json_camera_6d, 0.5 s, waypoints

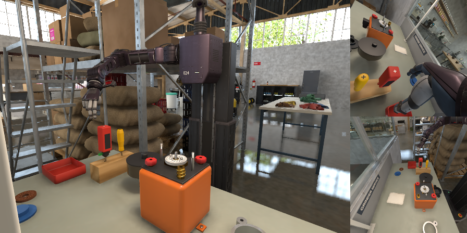R -342 -8 816, 0 98 18, 12 18 -98, 70, tips 12 -2 104, 20 80 105, 5 80 105, -8 34 55, -18 32 50. Base. Camera 409, 0 -98 -18
{"arm": {"position": [-0.342, -0.008, 0.816], "rotation": [0.993, -0.025, 0.117, 0.120, 0.176, -0.977], "gripper": 0.070, "thumb": [0.012, -0.002, 0.104], "index": [0.020, 0.080, 0.105], "middle": [0.005, 0.080, 0.105], "ring": [-0.008, 0.034, 0.055], "little": [-0.018, 0.032, 0.050]}, "base": [0.000, 0.000, 0.000]}

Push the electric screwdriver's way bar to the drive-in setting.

{"arm": {"position": [-0.347, -0.002, 0.810], "rotation": [0.996, -0.073, 0.049, 0.062, 0.180, -0.982], "gripper": 0.070, "thumb": [0.012, -0.002, 0.104], "index": [0.020, 0.081, 0.105], "middle": [0.005, 0.081, 0.105], "ring": [-0.008, 0.034, 0.055], "little": [-0.018, 0.032, 0.051]}, "base": [0.000, 0.000, -0.001]}
